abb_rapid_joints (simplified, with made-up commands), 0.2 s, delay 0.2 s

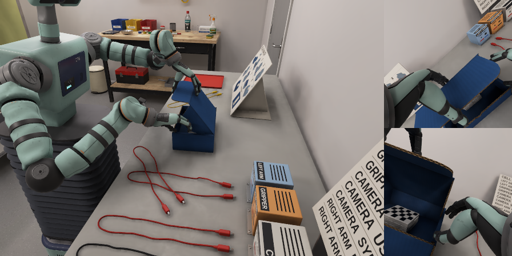R joints 36 44 -30 122 35 -74 96, 545 -132 97, 40 43 -81, 91 -17 37, 45, tips 15 13 104, 18 70 105, 3 70 105. L joints 81 25 -42 94 90 -129 112, 545 -5 190, -5 -7 -100, -100 1 5, 80, tips 13 7 104, 17 -85 105, 4 -86 105. Torso joints 225. Base. Camera 655 -860 532, -8 86 -50, 99 10 1
T_ROB_R: MoveAbsJ [36.0,43.9,-29.7,122.2,34.7,-74.3,95.7], v10, fine, tool0;
T_ROB_R: g_MoveTo 44.5;
T_ROB_R: Set_thumb [15.4,12.7,104.3];
T_ROB_R: Set_index [17.7,69.7,105.4];
T_ROB_R: Set_middle [3.2,70.0,105.2];
T_ROB_L: MoveAbsJ [81.2,25.0,-41.8,94.3,89.5,-129.3,112.0], v10, fine, tool0;
T_ROB_L: g_MoveTo 80.2;
T_ROB_L: Set_thumb [13.0,7.5,104.2];
T_ROB_L: Set_index [17.4,-85.1,105.1];
T_ROB_L: Set_middle [3.7,-85.6,105.0];
Set_torso [224.7];
Set_base [0.0,0.0,0.0];

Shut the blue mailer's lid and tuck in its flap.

T_ROB_R: MoveAbsJ [35.7,43.3,-30.2,121.4,32.9,-73.3,95.4], v20, fine, tool0;
T_ROB_R: g_MoveTo 56.3;
T_ROB_R: Set_thumb [7.3,1.2,104.3];
T_ROB_R: Set_index [17.7,69.5,105.4];
T_ROB_R: Set_middle [3.2,70.3,105.2];
T_ROB_L: MoveAbsJ [70.4,26.7,-50.9,109.9,54.7,-117.7,112.0], v400, fine, tool0;
T_ROB_L: g_MoveTo 78.9;
T_ROB_L: Set_thumb [12.1,6.8,104.4];
T_ROB_L: Set_index [18.4,-85.1,105.1];
T_ROB_L: Set_middle [3.6,-85.1,105.1];
Set_torso [223.7];
